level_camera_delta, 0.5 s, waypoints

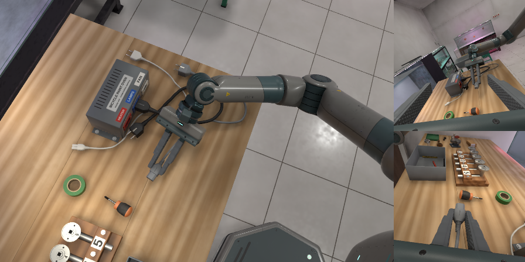R -28 981 252, -44 59 -68, -84 1 55, 26. L -115 767 -55, 15 16 98, 93 31 -19, 128. Camera 1073, 8 93 35, 100 -9 0

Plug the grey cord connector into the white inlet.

R450474561500546500490 L500500500500500500500
